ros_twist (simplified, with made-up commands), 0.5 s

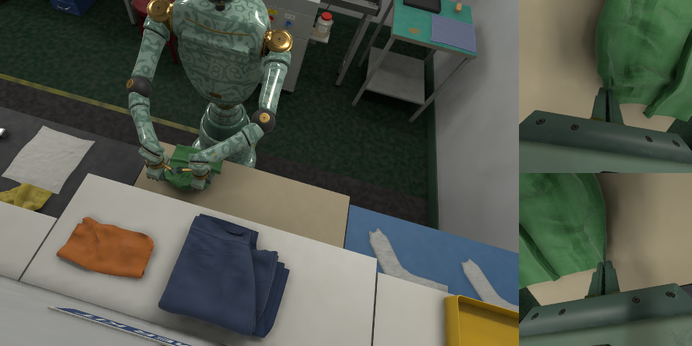R 588 -95 41, 4 1 -100, 100 0 4, 3. L 575 87 39, 4 0 -100, -100 0 -4, 3. Base. Camera 1037 348 1198, -46 -3 -89, -26 96 10

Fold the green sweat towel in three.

right_twist: {linear: {x: -0.050, y: -0.001, z: 0.073}, angular: {x: -0.01, y: -0.27, z: 0.01}}
right_gripper: {position: 0.002}
left_twist: {linear: {x: -0.045, y: 0.013, z: 0.070}, angular: {x: -0.01, y: -0.26, z: 0.00}}
left_gripper: {position: 0.001}
cmd_vel: {linear: {x: 0.000, y: 0.000}, angular: {z: 0.000}}
